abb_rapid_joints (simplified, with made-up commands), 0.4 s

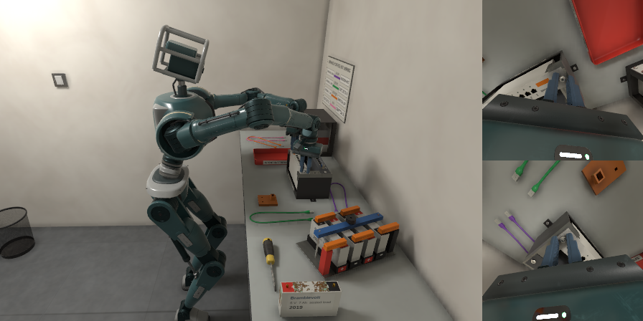R joints 115 20 -128 78 -59 70 162, 541 -133 141, 0 0 -100, -89 46 0, 16. L joints 91 23 -87 76 -90 94 -167, 538 105 142, -1 0 -100, 64 77 0, 16. Torso joints 391. Base. Camera 250 -1205 712, 2 90 -44, 100 -2 0
T_ROB_R: MoveAbsJ [115.3,19.9,-127.7,77.6,-58.7,69.9,161.6], v10, fine, tool0;
T_ROB_R: g_MoveTo 16.4;
T_ROB_L: MoveAbsJ [90.9,22.9,-86.9,75.8,-89.9,93.9,-166.9], v10, fine, tool0;
T_ROB_L: g_MoveTo 16.4;
Set_torso [391.3];
Set_base [0.0,0.0,0.0];

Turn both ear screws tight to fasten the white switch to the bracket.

T_ROB_R: MoveAbsJ [113.0,21.3,-123.6,77.5,-62.3,72.3,134.1], v50, fine, tool0;
T_ROB_L: MoveAbsJ [91.1,23.0,-87.3,75.9,-89.4,93.6,-137.6], v10, fine, tool0;
Set_base [-0.1,0.0,0.0];
